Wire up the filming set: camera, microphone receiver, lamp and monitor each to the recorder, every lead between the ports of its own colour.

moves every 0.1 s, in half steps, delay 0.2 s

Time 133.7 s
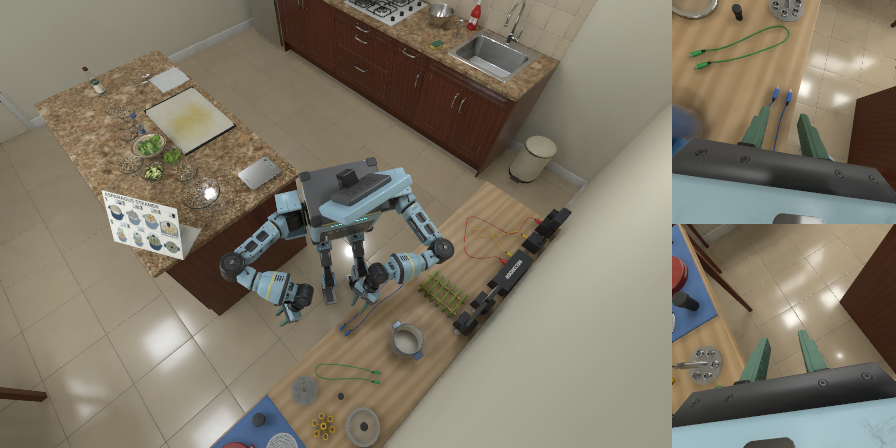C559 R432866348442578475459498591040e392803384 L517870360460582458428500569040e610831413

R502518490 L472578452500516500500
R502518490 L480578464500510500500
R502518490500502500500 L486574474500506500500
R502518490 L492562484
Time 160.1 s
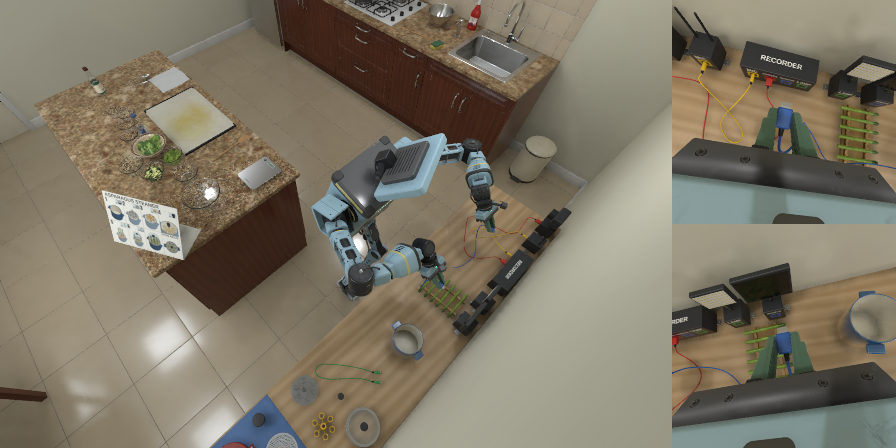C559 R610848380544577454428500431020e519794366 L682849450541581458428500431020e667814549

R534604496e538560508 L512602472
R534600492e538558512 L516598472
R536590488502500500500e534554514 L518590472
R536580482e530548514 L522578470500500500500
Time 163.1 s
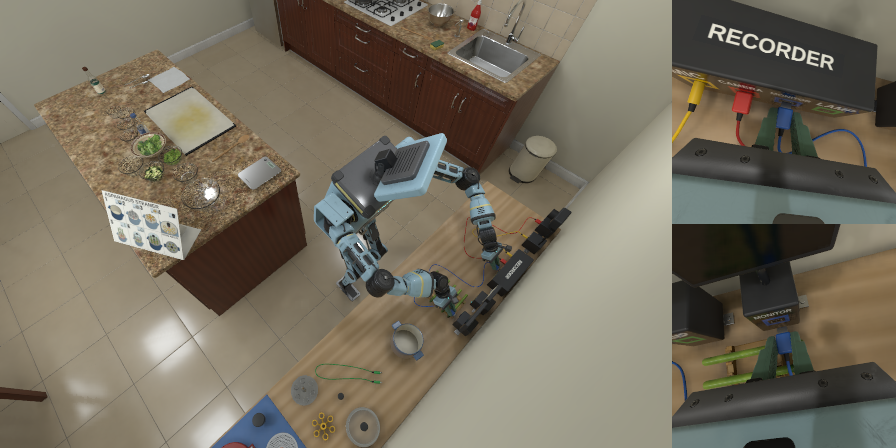C559 R635900367544578455428501431020e541827376 L703901426540582458428500431020e665837522

L512500490
L514500486
L516500486
L518500482
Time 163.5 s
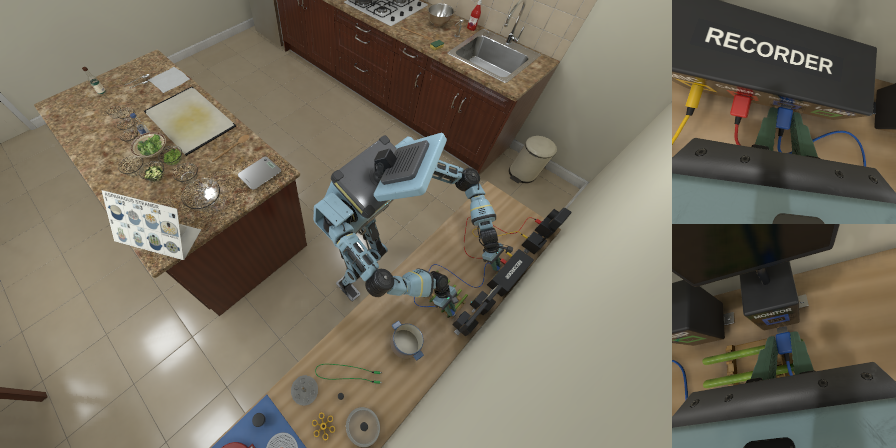C559 R634900367544578455428501431020e541827376 L704901425539582459428500431020e665837520

L516500484
L502502498500500498500
hold
L502502498498500500500
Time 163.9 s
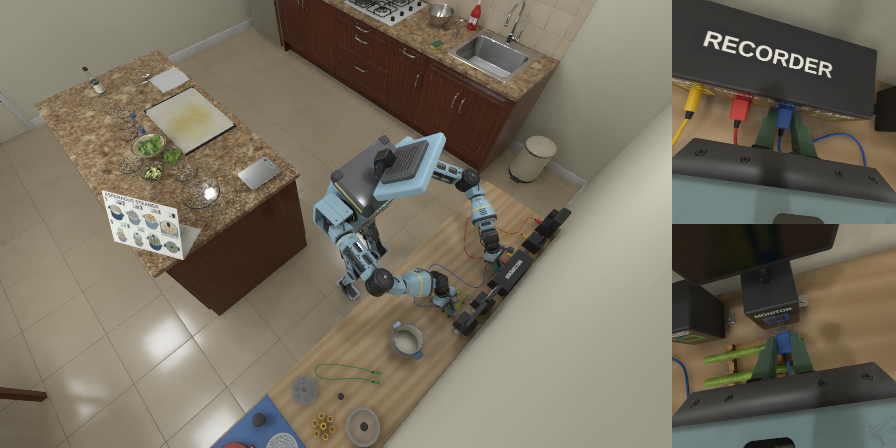C559 R634900367544578455428501431020e541827376 L704901424539582459428500431020e664837518

hold
hold
hold
L500500500500500498500
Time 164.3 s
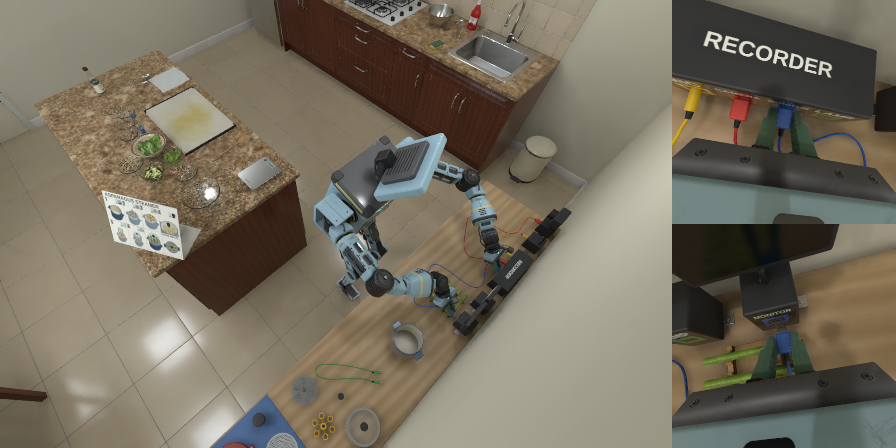C559 R634900367544578455428501431020e541827376 L704901424539582459428500431020e665838519

hold
L498500502
hold
hold
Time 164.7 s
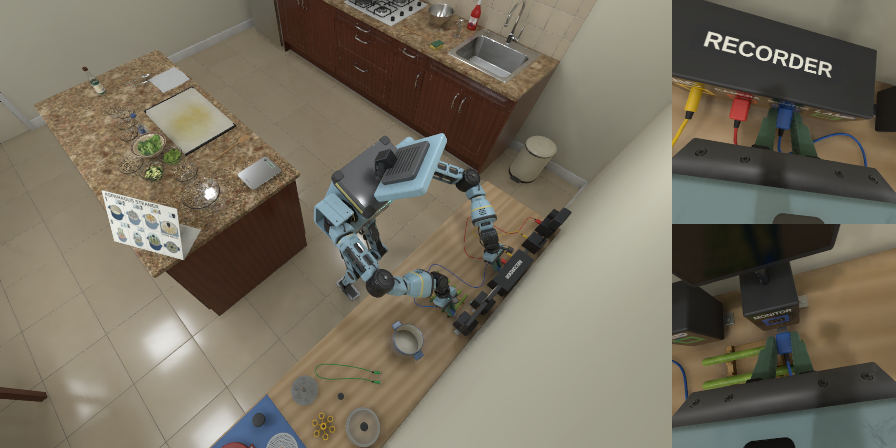C559 R635900367544578455428501431020e541827376 L704901424540582459428500431020e665838519

R500500500
R504502500
R508504500
R510504498
R510504496
R510502498
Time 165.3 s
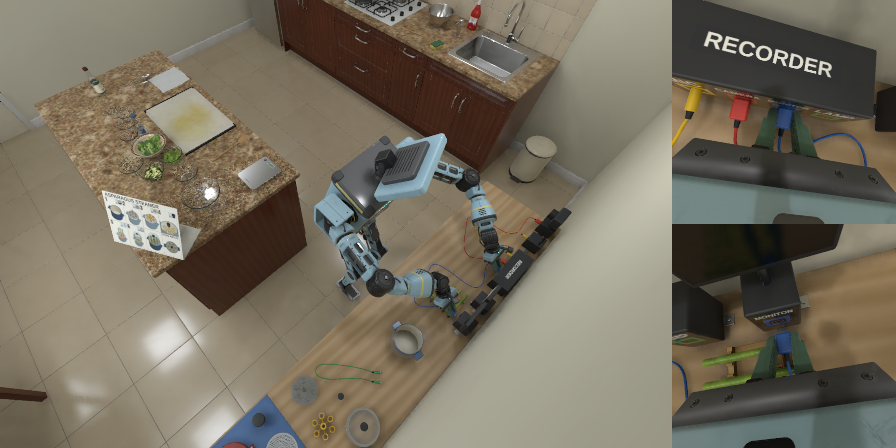C559 R636901367544578455428501431020e542828377 L704901424540582458428500431020e665838520

R508502496
R508500494
R506500492
R506502492
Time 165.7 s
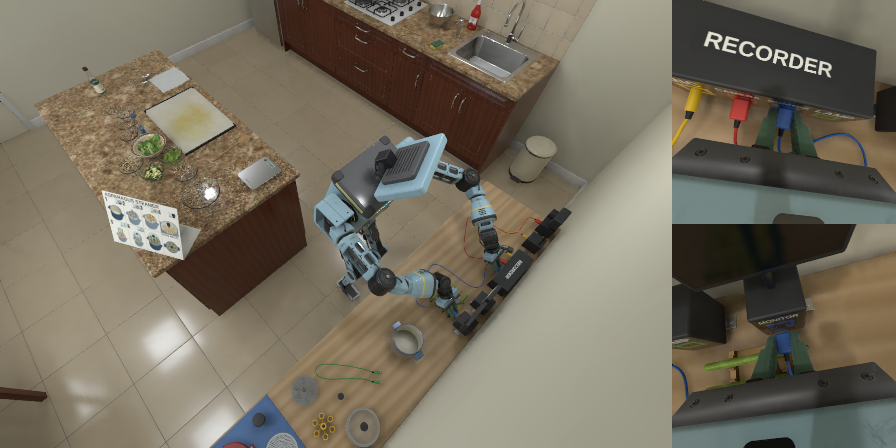C559 R638902366544578455428500431020e544828378 L704901424540582458428500431020e665838520

R508500488
R510500486
R514500484
R514500482
